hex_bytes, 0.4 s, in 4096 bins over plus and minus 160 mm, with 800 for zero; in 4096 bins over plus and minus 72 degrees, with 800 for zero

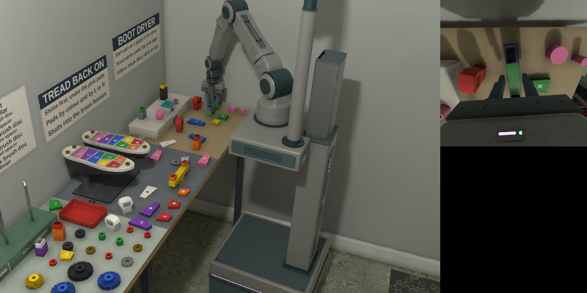R -6 1125 2257, 0 100 -1, 96 0 -28, 37. Base. Camera 1174, 2 52 85, 100 -3 0

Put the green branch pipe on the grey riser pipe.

80580788E800800800A9C800800800
